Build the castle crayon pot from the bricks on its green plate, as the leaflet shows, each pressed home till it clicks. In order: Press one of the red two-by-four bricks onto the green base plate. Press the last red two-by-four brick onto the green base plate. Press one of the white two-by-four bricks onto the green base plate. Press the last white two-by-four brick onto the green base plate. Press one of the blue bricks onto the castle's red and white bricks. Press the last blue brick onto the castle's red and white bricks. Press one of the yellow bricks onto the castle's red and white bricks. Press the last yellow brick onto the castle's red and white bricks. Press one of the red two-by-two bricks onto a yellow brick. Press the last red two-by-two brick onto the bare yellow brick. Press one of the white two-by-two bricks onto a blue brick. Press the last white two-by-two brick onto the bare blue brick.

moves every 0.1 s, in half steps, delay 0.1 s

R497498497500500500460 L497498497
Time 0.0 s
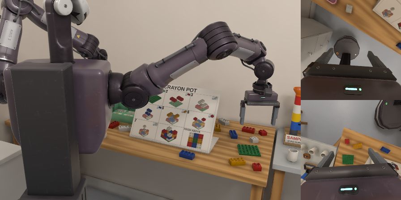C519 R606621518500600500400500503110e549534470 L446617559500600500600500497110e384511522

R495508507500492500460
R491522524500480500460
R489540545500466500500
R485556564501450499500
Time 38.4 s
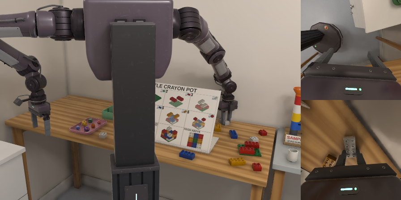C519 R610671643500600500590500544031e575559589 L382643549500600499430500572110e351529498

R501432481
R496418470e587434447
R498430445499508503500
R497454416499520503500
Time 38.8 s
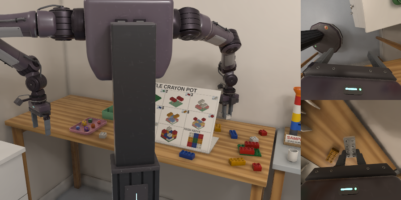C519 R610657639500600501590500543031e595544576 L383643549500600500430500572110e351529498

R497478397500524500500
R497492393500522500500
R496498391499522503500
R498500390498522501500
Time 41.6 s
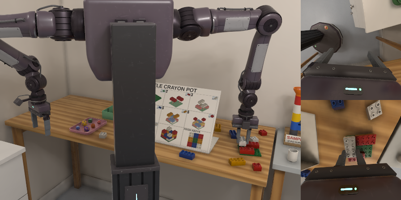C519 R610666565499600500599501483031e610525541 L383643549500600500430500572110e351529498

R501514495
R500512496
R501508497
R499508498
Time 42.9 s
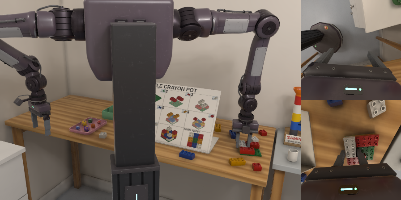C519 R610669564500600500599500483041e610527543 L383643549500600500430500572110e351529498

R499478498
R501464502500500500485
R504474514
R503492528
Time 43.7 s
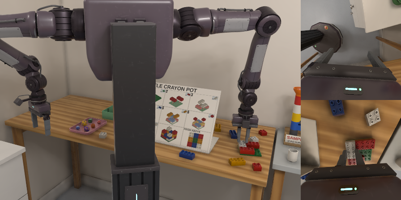C519 R611665569500600500599500483026e610524541 L383643550500600499430500572110e351529498

hold
hold
hold
R500500500
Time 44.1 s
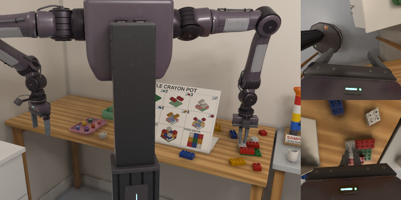C519 R611664568500600500599500483014e610524541 L383643549500600500430500572110e351529498

R499506498
R499510498
R499510498
R499512498
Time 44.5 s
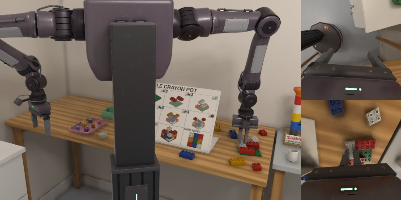C519 R611666568500600500599500483014e610525542 L382643549500600500430500572110e351529498

R499518498
R499522498
R499518498
R499518498
hold
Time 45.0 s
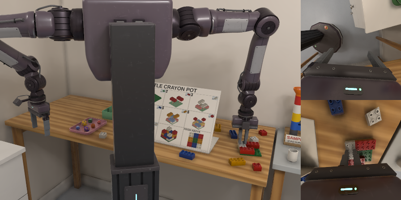C519 R611666568500600500599500483014e610526543 L382643549500600500430500572110e351529498

hold
R499506498
R499492498
R499470498
R495448496500500500540
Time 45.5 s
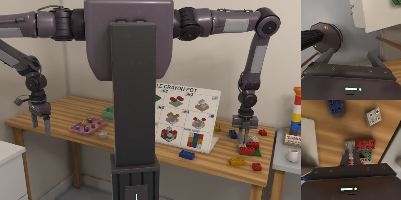C519 R611664569500600500599500483014e610524540 L383643550500600499430500572110e351529498

R480438474502500499540e499456443
R463438450502500499540e494450439
R447458429500500500540e491454449
R438480418498500501540
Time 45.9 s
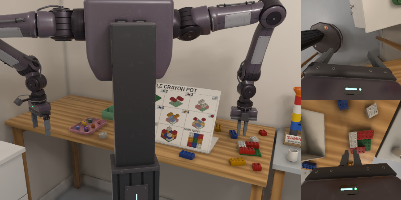C519 R602651556500600500599500483036e609513528 L383643549500600500430500572110e351529498

R432490417501500502535
R427490420
R414490437e497490490
R405492456500496500500e503506501
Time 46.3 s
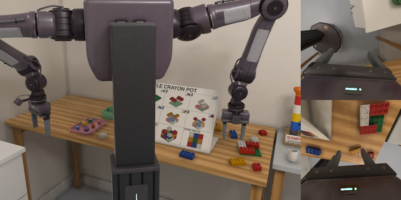C519 R587649542500600500599500483064e607509524 L383643549500600500430500572110e351529498

R402494479500480500500
R401496498498462501500
R401498517498450501500
R399500529500446500500
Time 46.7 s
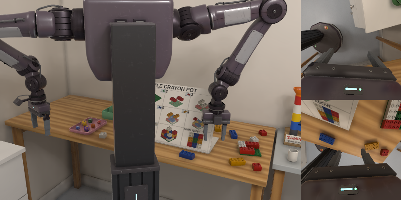C519 R564648541500600500600500509064e610516532 L382643549500600500430500572110e351529498

R401500537500450500500
R403500543499454503500
R401500544499456503500
R403500543500458500500
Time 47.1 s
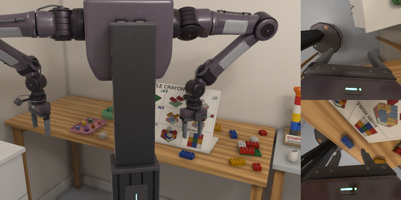C519 R542648550499600499589501545064e608534551 L383643549500600500430500572110e351529498

R404500545502456499500e431594631
R404500545500456500500e409580633
R404498545499456498500
R402498542499456498500
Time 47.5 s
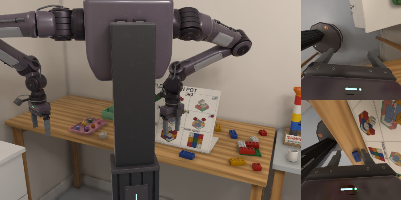C519 R520648561500600500569500572064e590553579 L382643550500600500430500572110e351529498

R402500542500456500500
R402500542500456500500e392522573
R402498542500456500500e385500570
R404498545500456500500e389484560
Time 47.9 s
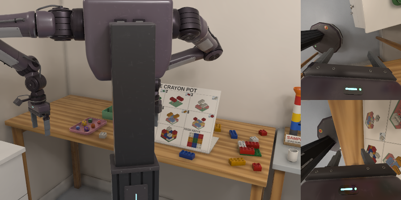C519 R498648571500600500541500591064e564558596 L382643549500600500430500572110e351529498

R407500548500450500500e392472549
R411502550501446502500e403470536
R422506553499446503500e423476522
R436508556498450501500e438484513
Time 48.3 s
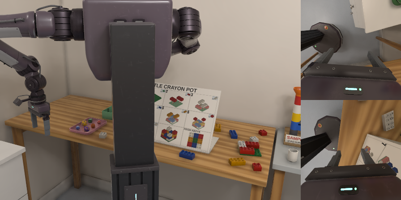C519 R476650585501600499497501600064e543552604 L382643549500600500430500572110e351529498

R444512570501468502500
R447518584501486502500
R460522593501494502500
R473524597501494502500
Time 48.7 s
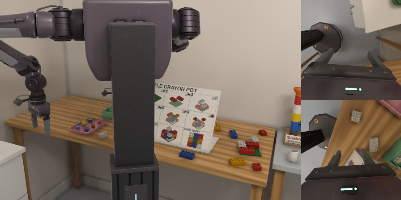C519 R465654604500600499485501599064e532551605 L382643549500600500430500572110e351529498

R487524589501494502500e471510494
R498522575e475512494
R503516552501498502500e482504497
R502508531e485504497
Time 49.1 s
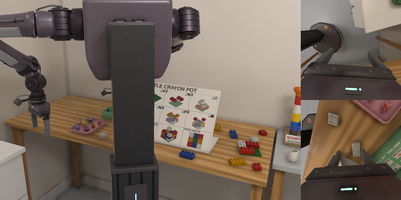C519 R464658618500600499482501598064e527552604 L382643549500600500430500572110e351529498

R504502514502498499500
R503500501
hold
hold
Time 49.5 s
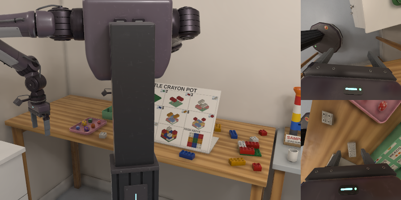C519 R464659620500600500481500598064e526552604 L382643549500600500430500572110e351529498

hold
hold
R504500495
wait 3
R504516502500500500482
